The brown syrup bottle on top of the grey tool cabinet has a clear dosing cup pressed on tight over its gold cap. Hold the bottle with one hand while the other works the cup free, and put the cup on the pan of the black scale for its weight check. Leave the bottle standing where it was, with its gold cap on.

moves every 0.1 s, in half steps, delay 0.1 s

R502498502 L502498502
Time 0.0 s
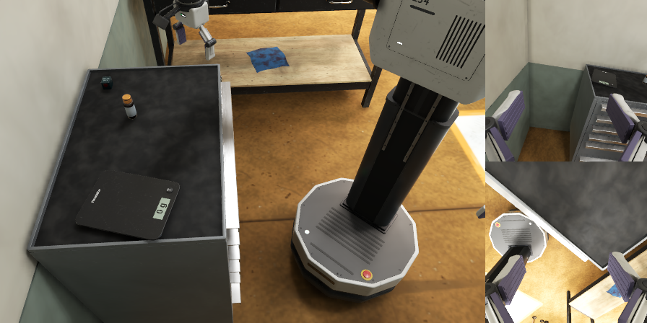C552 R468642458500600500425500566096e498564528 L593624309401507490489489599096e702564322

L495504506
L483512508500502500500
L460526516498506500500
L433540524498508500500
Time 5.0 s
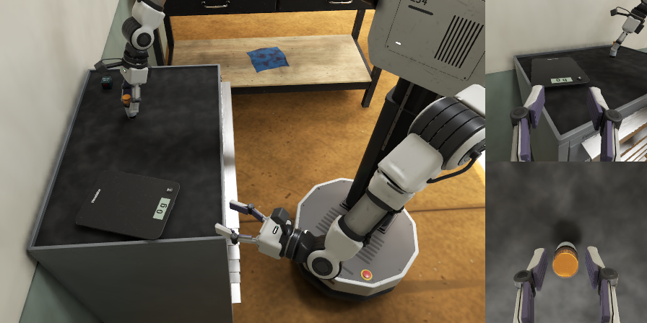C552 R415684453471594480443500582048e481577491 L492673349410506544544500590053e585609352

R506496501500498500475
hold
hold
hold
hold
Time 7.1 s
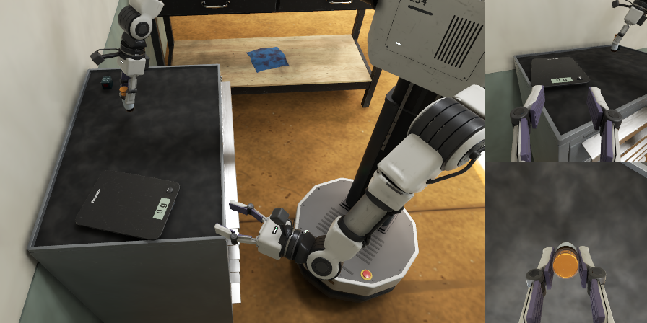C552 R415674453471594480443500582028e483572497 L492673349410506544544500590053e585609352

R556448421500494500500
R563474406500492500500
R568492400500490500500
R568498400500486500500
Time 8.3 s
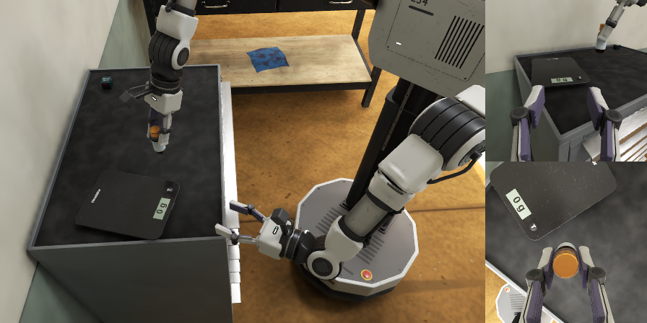C552 R450663398476594475425499567028e498552450 L492673349410506544544500590053e585609352

R570498400498484500500
R570498400498484500500
R572498402496484500500
R577498407496486500500
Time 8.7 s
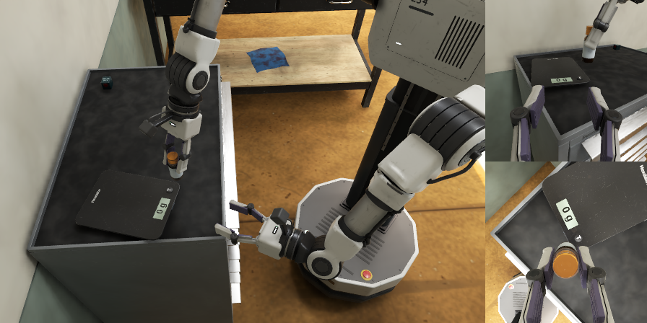C552 R463663377478594472419498558028e510552431 L492673349410506544544500590053e585609352

R585498412498488500500
R588498420498492498500
R587498432
R582498446
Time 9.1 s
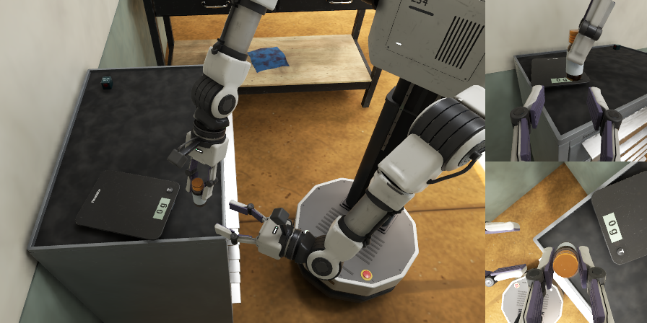C552 R479663360481594471414499552028e524553417 L492673349410506544544500590053e585609352

R566496462498498500500
R549498475
R530498485
R517500494
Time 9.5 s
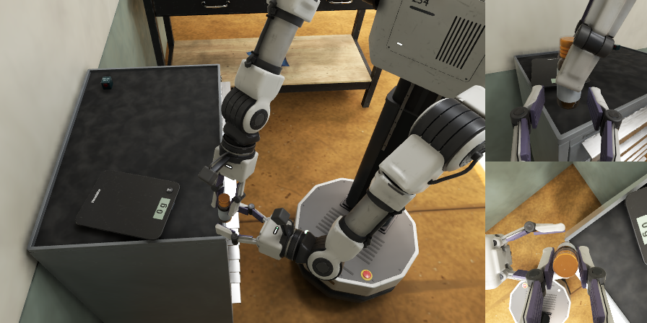C552 R491663352481593470414499551028e536553409 L493673349410506544544500590053e585609352

hold
hold
R504498502
L504496502500500502460
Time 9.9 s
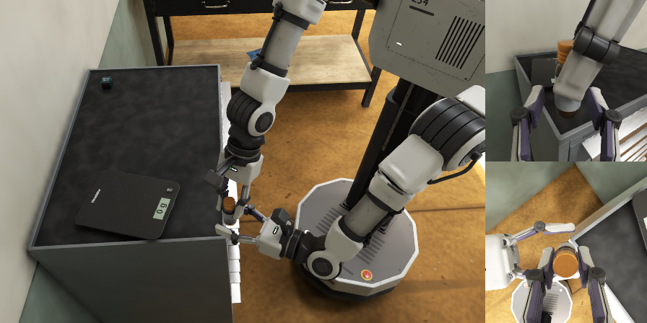C552 R494663350482593469414500551028e538553408 L492673349410506544544500590053e585609352

L504496502500500502460
L504498502500500500460
L502498502500500500462
hold
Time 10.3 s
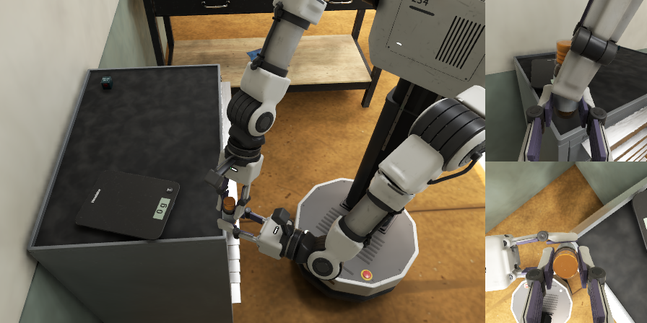C552 R494663350481593469414500551028e538553408 L493673349410505544544500590027e585609352

hold
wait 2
R504498502500500500510
R504498502500500500508
hold
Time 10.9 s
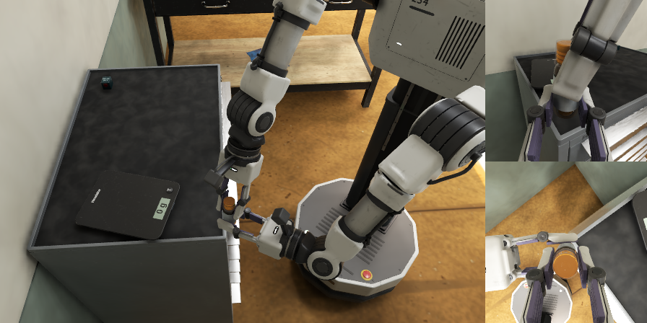C552 R494663350481593469414499551028e538554408 L493673349410505544544500590027e585609352

L504498502
R504490502
R504478502
R504468502500500498500
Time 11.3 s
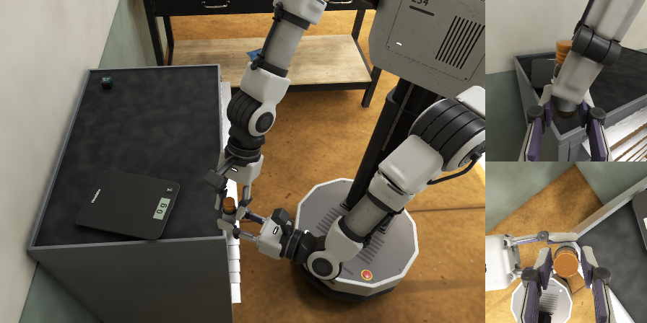C552 R494663350481593469414499551036e538553408 L492673349410505544544500590027e585609352

R504466502
R504472504
R502482502
R502490502
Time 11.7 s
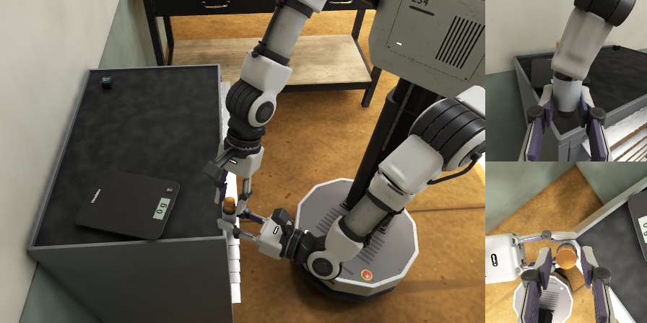C552 R494657350482594469414500551036e540550410 L493673349410505544544500590027e585609352

hold
hold
R504498502500500500486
hold
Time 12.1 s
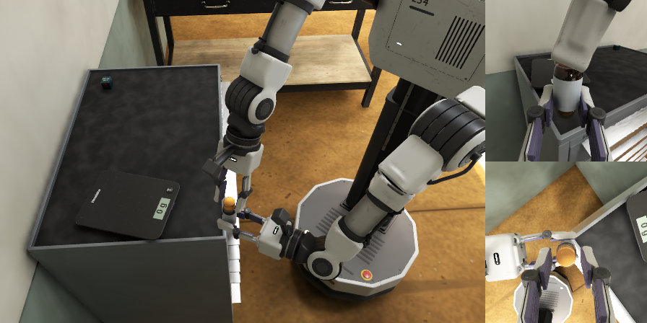C552 R494656350482594470414500551036e540549411 L492673349410505544544500590027e585609352

hold
hold
hold
R504498502500500500496
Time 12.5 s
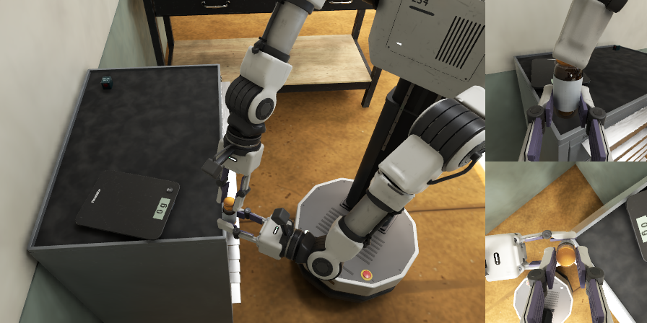C552 R494656350482594470414500551025e540549411 L493673349410505544544500590027e585609352

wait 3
R502500502
R500502502
hold
hold
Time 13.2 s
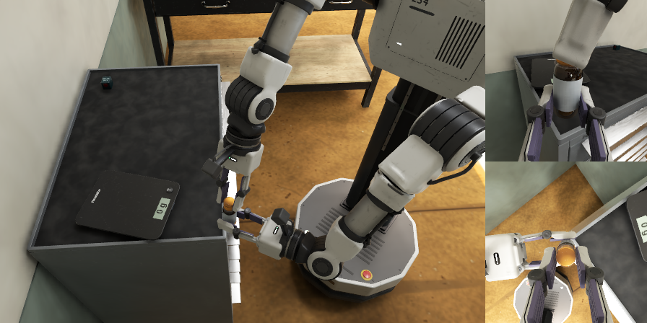C552 R494656350482594470414500551025e539549411 L493673349410505544544500590027e585609352

hold
R502494502
R502490502
R502482502
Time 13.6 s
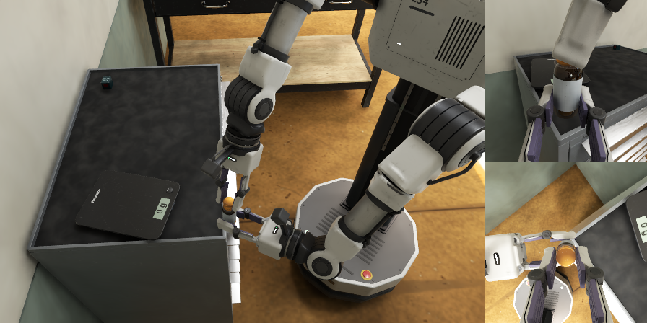C552 R494656350483594470414500551025e539549411 L492673349410505544544500590027e585609352

R502474502
R502468502
R504464502
R504466502
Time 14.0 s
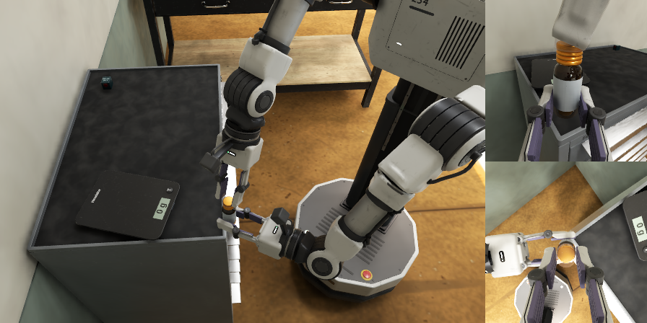C552 R494651350483594470414500551025e540547412 L492673349410505544544500590027e585609352

R504474502
R502484502
hold
hold
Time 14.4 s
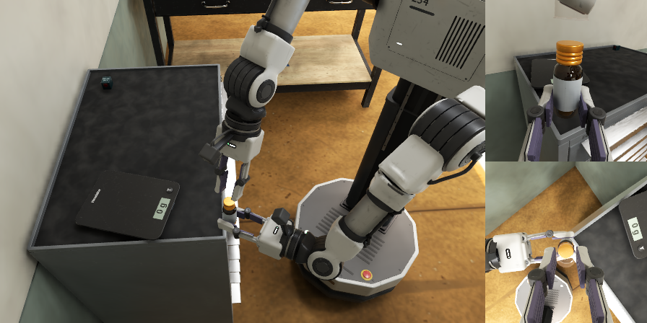C552 R494647350482594470414500551025e542544414 L493673349410505544544500590027e585609352

hold
hold
R491498507
R475500514
R447502525500502500500
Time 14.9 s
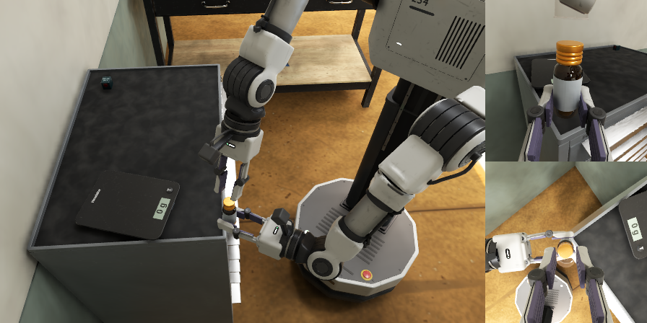C552 R493647350482594470414500551025e541544414 L493673349410505544544500590027e585609352

R424506535500504500500
R412516538500506502500
R408530537500508502500
R408538533500510502500
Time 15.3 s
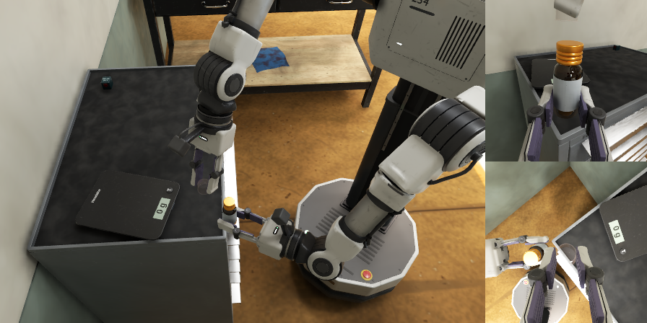C552 R479648356482594470415501552025e528546419 L493673349410505544544500590027e585609352

R411542532500510502500
R413542532502510502500
R411542532502510502500
R411542532500510504500
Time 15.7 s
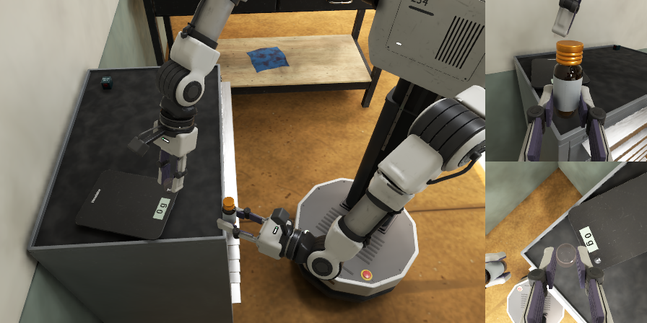C552 R460657362481594471418501558025e513556424 L492673349410505544544500590027e585609352

R411542532500510504500
R413544532500508504500
R415546530500508502500
R425558527500506502500
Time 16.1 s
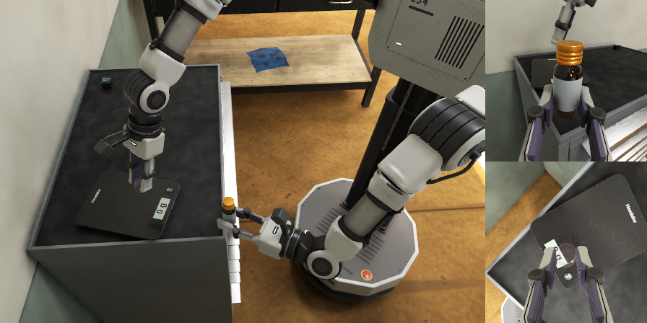C552 R441666369478594473422500563025e502570428 L492673349410505544544500590027e585609352

R438568522500506502500
R460570514
R479562508
R494548503
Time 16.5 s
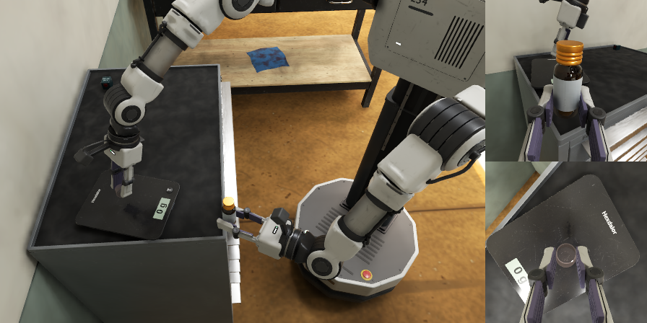C552 R427679373478594474425500566025e495588429 L492673349410505544544500590027e585609352

R502534502
R506520501
R506508501
R506504501
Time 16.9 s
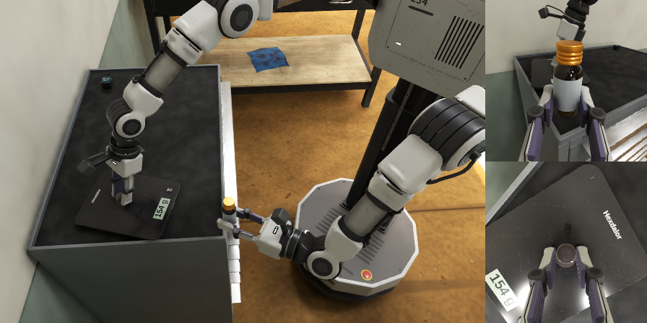C552 R426687373477594474425500566025e494596429 L492673349410505544544500590027e585609352

R506504501500500500519
hold
hold
hold
